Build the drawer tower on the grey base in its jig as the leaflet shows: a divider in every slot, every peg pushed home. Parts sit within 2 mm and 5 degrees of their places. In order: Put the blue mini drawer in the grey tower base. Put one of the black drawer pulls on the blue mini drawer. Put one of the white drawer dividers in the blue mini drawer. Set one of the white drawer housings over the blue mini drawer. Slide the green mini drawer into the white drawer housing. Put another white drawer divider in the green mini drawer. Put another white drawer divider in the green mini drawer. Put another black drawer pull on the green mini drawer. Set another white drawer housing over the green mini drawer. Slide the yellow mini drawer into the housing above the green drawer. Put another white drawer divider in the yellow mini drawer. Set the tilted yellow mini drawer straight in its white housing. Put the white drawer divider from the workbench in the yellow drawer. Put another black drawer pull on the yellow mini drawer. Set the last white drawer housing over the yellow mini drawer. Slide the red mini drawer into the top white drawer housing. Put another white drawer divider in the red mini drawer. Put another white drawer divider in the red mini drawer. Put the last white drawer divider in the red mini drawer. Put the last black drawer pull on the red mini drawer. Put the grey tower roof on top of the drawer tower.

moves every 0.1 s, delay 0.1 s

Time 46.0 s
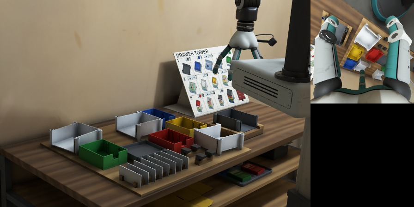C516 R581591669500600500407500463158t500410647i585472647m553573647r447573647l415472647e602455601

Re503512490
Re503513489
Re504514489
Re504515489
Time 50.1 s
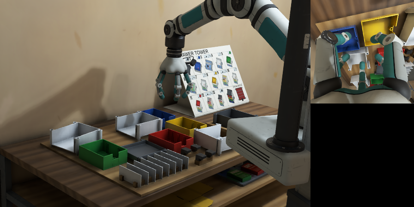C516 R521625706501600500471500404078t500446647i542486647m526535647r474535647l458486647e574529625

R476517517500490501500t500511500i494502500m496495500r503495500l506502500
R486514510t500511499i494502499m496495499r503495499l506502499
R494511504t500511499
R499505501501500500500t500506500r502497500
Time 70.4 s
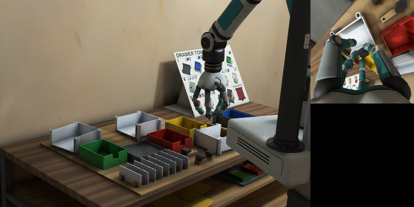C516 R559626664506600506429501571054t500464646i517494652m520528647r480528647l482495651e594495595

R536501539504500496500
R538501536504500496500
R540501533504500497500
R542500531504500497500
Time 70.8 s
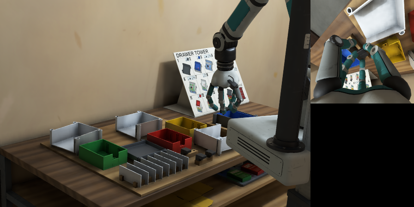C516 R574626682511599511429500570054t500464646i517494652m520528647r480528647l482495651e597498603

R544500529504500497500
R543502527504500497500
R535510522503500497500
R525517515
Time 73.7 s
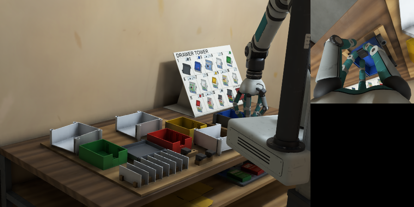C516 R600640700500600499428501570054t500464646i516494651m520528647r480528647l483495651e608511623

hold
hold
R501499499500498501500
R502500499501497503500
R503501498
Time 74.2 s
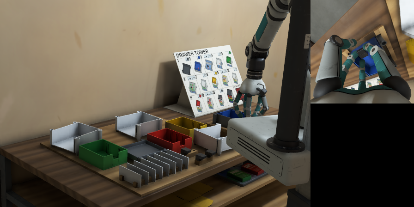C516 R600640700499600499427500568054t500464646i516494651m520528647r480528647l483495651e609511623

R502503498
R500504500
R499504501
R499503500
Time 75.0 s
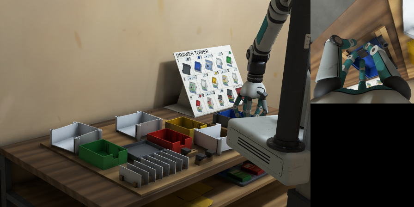C516 R600643700498600499427499568054t500464646i517494652m520528647r480528647l482495651e609513625

hold
Ri505498500m499499500r501498500l496498500
Ri508497501l492497501
Ri514496503l486495503
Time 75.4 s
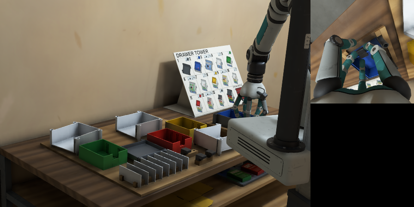C516 R600643700498600499427499568053t500464646i519493652m520527647r480528647l480494652e609513625

Ri509498501l491497501
Ri507498499l493497499
Ri507498499l493497499
Ri507498499l493497499
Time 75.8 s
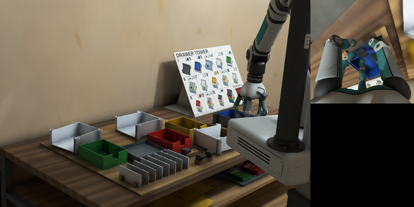C516 R600643700498600499427499568052t500464646i530490652m519527646r481527647l469490652e609513625

Ri507498499l493498499
Ri507498498l493498498
Ri508498499l492497499
Ri510497499l490496499
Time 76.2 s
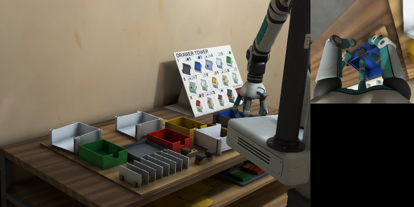C516 R600643700498600499427499568052t500464646i538487651m519527646r481527647l460487651e609513625

Ri511497499l489496499
R501498499t500501500i485505496m499499500r501499500l515505496
R501489499t500505500i478507496m497496500r503496500l522507496
R499480498500498500500t500508500m495493500r505493500l519506497
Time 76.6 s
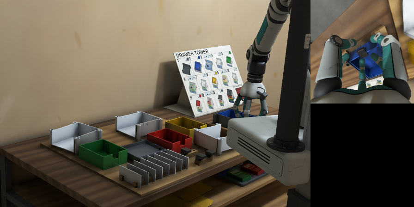C516 R600642700498600499427499568050t500464646i538488649m519526647r481526647l460487649e609513625

R491472494501492500500t500510500i488504498m494491500r506491500l512504498
R481469487500486500500t500511500m497496500r503496500
R470480480500483500500t500504500i495502500m497496500r503496500l505502500
R462494475500482500500t500504500l504501500
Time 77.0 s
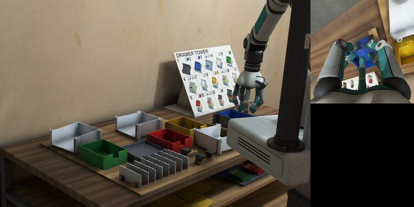C516 R594631697498600500417498556030t500477646i522493646m514519647r486519647l476492646e608507618

R460500473500482500500t500501500i499500500m499499500l501500500
R460501472500482500500t500506498i493502497m495493496r505493496l507502497
R461501470500482500500t500501500i499500500m500499500r500499500l501501500
R463501467500482500500t500502499i497501499m498497499r502497499l503501499
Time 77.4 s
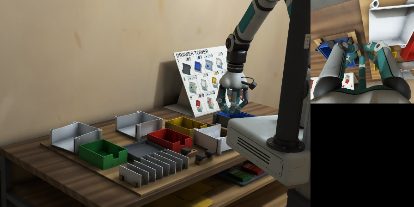C516 R576631684499600500405499531020t500480646i517494645m510514645r490514645l481494645e601502611

R466500465500482500500t500499501i502499501m502502501r498503501l499500501
R468500463500482500500
R471500462500482501500
R473501460499482501500m501501501
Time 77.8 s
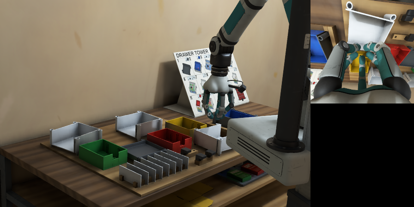C516 R561632668500600500400500503023t500480646i518494646m512516646r488516646l481494646e595499603

R474501459500482500500
R474500458500482500500
R474500458500482500500
R474500459500482501500
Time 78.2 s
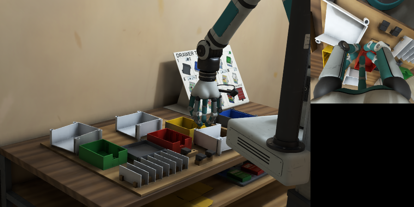C516 R548632650500600500403500475025t500480647i519494646m512516647r488516646l481494646e591496595

R475501458499482501500
R475501458499482500500
R475501458500482500500
R476502460500483501500
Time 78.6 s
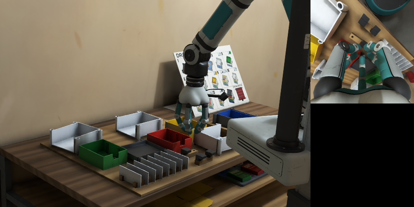C516 R536633631501600500414501449025t500480647i519494646m512516647r488517646l481494646e588494587

R480508467500486501500
R486514476499490500500
R493516487499494500500
R498513496
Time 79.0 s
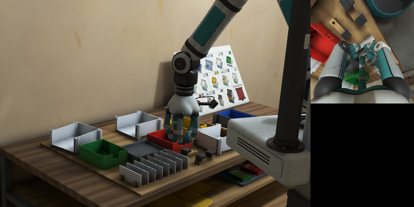C516 R528638618501600500426501433025t500480647i519494646m512516647r488517646l481494646e582495583

R501507499
hold
hold
R501499500
hold
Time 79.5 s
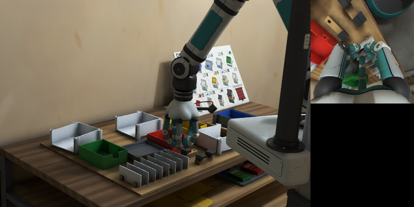C516 R528641618500600500426500433025t500480647i519494646m512516647r488517646l481494646e580497584

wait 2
R500504500500499501500
R499510502500498501500
R499515502500497500500
R500517502500497500500
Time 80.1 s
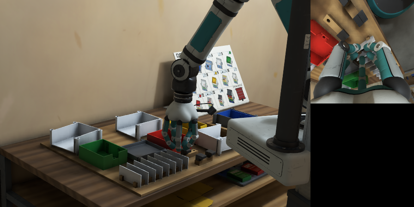C516 R527643618500600500427500431025t500480647i519494646m512516647r488517646l481494646e578498586

R500513501500498500500
R501507500
R501503499
hold
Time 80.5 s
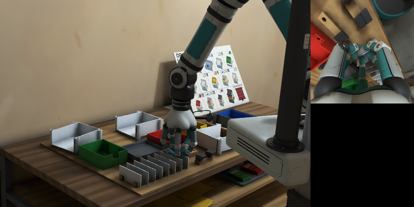C516 R527649619500600500429500429025t500480647i519494646m512516647r488517646l481494646e574501589

hold
hold
Ri495502500m497496500r503496500l505502500
hold
Ri495502500m497496500r503496500l505502500
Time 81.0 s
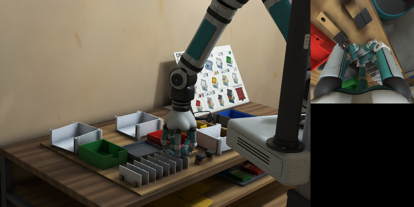C516 R527650619500600500429500429022t500480647i517494646m511515647r489515646l483495646e573501589

Ri495502500m497496500r503496500l505501500
Ri497501500m497496500r503496500l504501500
Ri496501500m497496500r503496500l505501500
Ri496502499m496495499r503496499l505502499
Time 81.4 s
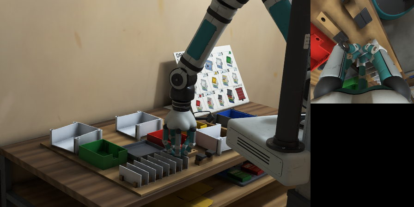C516 R527649619500600500429500429016t500480647i513495647m508511648r492512647l487495647e573501589

Ri495504498m495494497r503496499l505504498
Ri495505497r503495499l505505498
Ri496506497m496495497l504506497
Ri497507496r503495498l502506497
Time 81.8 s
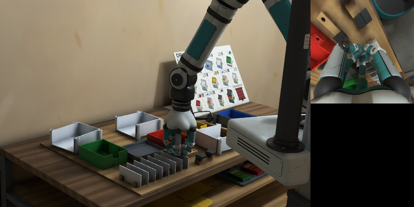C516 R527649619500600500429500429014t500480647i511495647m507510648r493510649l490495647e574501589

hold
hold
hold
R502499500
hold
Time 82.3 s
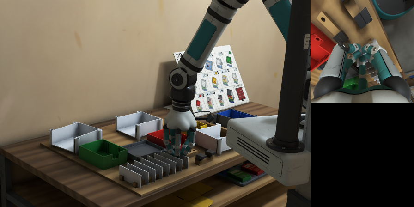C516 R527649619500600500429500429014t500480647i511496646m507511648r493511649l489496647e573501589

hold
R502490500
R502478500
R501463500
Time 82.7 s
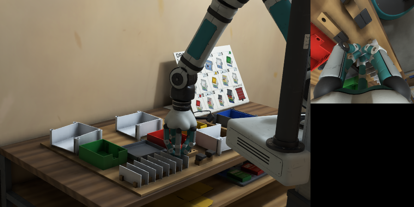C516 R527648619500600500429500429014t500480647i511496646m507511648r493511649l489496647e575500588

R502454500500501500500
R505453505500506501500
R510460513500512501500
R517475524500516501500
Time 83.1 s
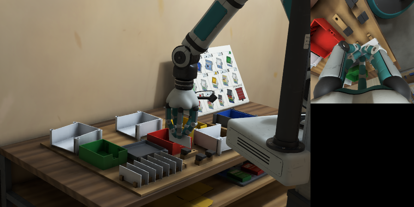C516 R528630620499600500426499432014t500480647i511496646m507511648r493511649l489496647e587493581

R523489533500518502500
R525497537500518502500
R526499537500517502500
R526501537501518502500
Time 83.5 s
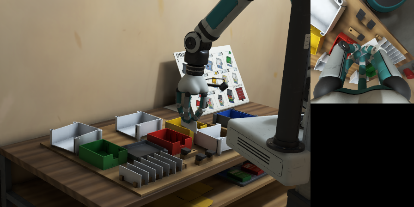C516 R537623633496600500411497454014t500480647i511496646m507511648r493511649l489496647e594491582

R526501537502518501500
R526501536501518501500
R526500536501518502500
R526500537502518502500
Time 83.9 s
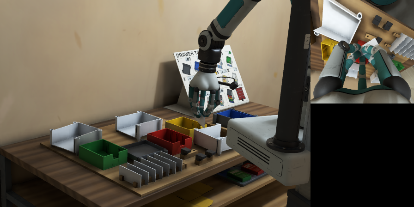C516 R548624650494600502402494480014t500480647i511496646m507511648r493511649l489496647e596492588

R526501537502518501500
R526501537502517501500
R526500536502517501500
R526500536502518501500
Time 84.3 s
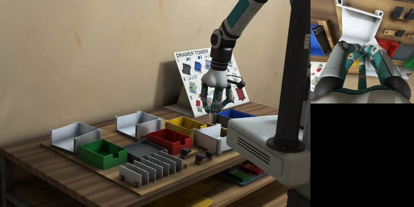C516 R559624667492600506401492507014t500480647i511496646m507511648r493511649l489496647e598494595

R526500536502518501500
R525500536502518501500
R525499536502518501500
R526499536503518501500
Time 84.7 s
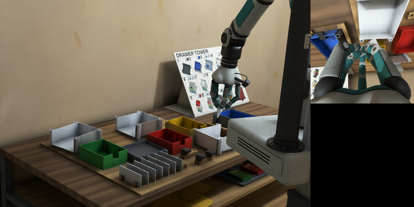C516 R570625684493599510407490534014t500480647i511496646m507511648r493511649l489496647e600498603

R526499536503518501500
R526500536502517500500
R525501535502517500500
R522506531502513500500
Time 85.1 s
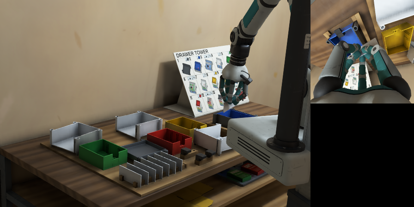C516 R581625701495599515419487558014t500480647i511496646m507511648r493511649l489496647e603502612

R517510524502507500500
R510513514501503500500
R505512505
R502507500
